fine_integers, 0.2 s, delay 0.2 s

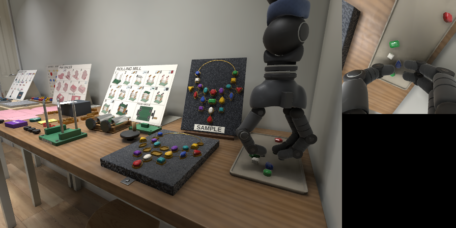R -173 -824 36, -1 0 -100, -61 -79 0, 19, tips 0 -21 159, 15 20 160, -15 19 160. Base. Camera -388 -424 228, 84 -50 -23, -51 -86 -1
-17346,-82394,3585,29714,-10157,-124,1854,0,-2149,15859,1517,1961,15982,-1517,1949,15990,0,0,0

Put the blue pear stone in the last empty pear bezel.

-17354,-82488,2745,29591,-10453,3,1883,0,-2184,15897,1517,1969,15975,-1517,1968,15996,-3,1,0
